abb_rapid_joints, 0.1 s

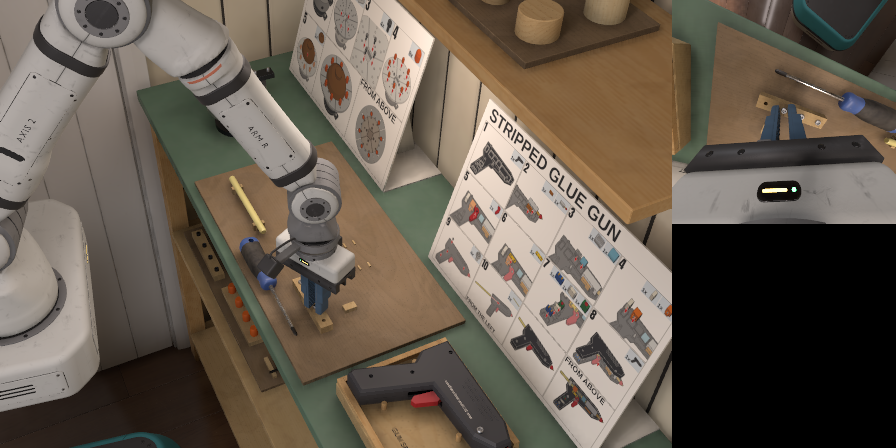R joints 12 29 121 0 30 -48, 498 -92 35, 0 0 -100, -59 80 0, 11. Torso joints 520. Base. Camera 290 -936 1035, 20 69 -69, 96 -27 0
MoveAbsJ [11.8,29.5,120.5,-0.4,30.1,-47.9], vmax, fine, tool0;
g_MoveTo 11.1;
Set_torso [520.0];
Set_base [0.0,0.0,0.0];

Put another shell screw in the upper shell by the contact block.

g_MoveTo 0.2;
